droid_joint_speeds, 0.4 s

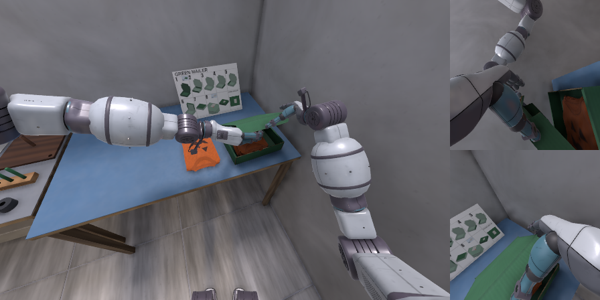R joints 40 26 -5 117 28 -78 74, 756 -234 1015, 37 64 -67, 79 -60 -13, 119, tips 16 -32 143, 32 150 144, 0 131 154. L joints 110 43 -115 113 59 10 -47, 663 -81 1002, 70 -57 -44, 54 82 -19, 119, tips 23 12 152, 30 -129 154, 6 -130 154. Torso joints 494. Base. Head 0 50. Camera 183 0 1456, 64 0 -77, 0 -100 0

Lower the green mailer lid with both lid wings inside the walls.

[-0.10, 0.00, 0.03, 0.03, -0.02, 0.12, -0.03, 0.00, 0.000, 0.000, 0.000, 0.000, 0.000, 0.000, 0.021, -0.006, 0.001, -0.04, 0.00, 0.00, 0.00, -0.01, 0.02, -0.01, 0.02, 0.000, 0.000, 0.000, 0.000, 0.000, 0.000, 0.000, 0.000, 0.000, 0.000, 0.000, 0.000, 0.000, 0.00, 0.00]
